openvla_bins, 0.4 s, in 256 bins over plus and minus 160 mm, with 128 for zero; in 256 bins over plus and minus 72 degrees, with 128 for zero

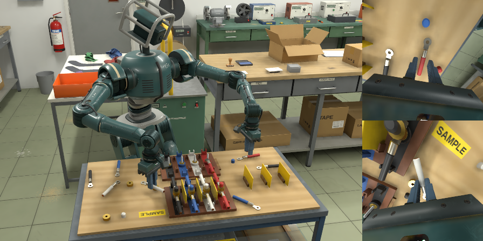R -116 258 1397, 0 90 43, -58 35 -74, 13. L 321 144 1649, -1 90 43, -30 -41 86, 26. Base. Camera 903, 0 -90 -44

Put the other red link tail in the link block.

174 84 149 128 151 139 19 128 128 128 128 128 128 60 128 128 128
